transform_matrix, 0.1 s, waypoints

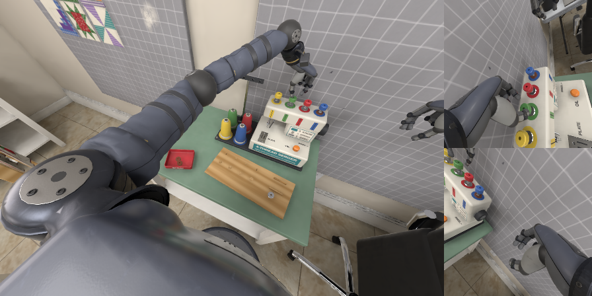R 679 -301 287, -1 0 -100, 91 40 -1, 28, tips 15 25 125, 24 68 126, 6 68 126, -10 40 66, -22 39 60. L 721 54 270, 2 -1 -100, -63 78 -2, 17, tips 22 -25 124, 15 -68 126, 7 -45 63, -10 -42 56, -22 -42 51. Base. Head 32 54. Camera 112 38 627, 50 30 -81, 52 -85 0
right matrix: -0.404 0.915 -0.006 0.679 0.915 0.404 -0.002 -0.301 0.000 -0.006 -1.000 0.287; gripper: 0.028; thumb: 0.015 0.025 0.125; index: 0.024 0.068 0.126; middle: 0.006 0.068 0.126; ring: -0.010 0.040 0.066; little: -0.022 0.039 0.060
left matrix: -0.779 -0.627 0.016 0.721 -0.627 0.779 -0.012 0.054 -0.005 -0.020 -1.000 0.270; gripper: 0.017; thumb: 0.022 -0.025 0.124; index: 0.015 -0.068 0.126; middle: 0.007 -0.045 0.063; ring: -0.010 -0.042 0.056; little: -0.022 -0.042 0.051
base: 0.000 0.000 0.000
head: 0.550 0.951

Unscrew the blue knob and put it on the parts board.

right matrix: -0.404 0.915 -0.006 0.679 0.915 0.404 -0.003 -0.301 0.000 -0.006 -1.000 0.287; little: -0.021 0.039 0.060
left matrix: -0.749 -0.662 0.038 0.715 -0.663 0.748 -0.030 0.027 -0.008 -0.048 -0.999 0.280; gripper: 0.031; thumb: 0.017 -0.016 0.124; index: 0.015 -0.078 0.126; middle: 0.007 -0.045 0.069; ring: -0.010 -0.041 0.062; little: -0.021 -0.041 0.055
base: 0.000 0.000 0.001
head: 0.548 0.950
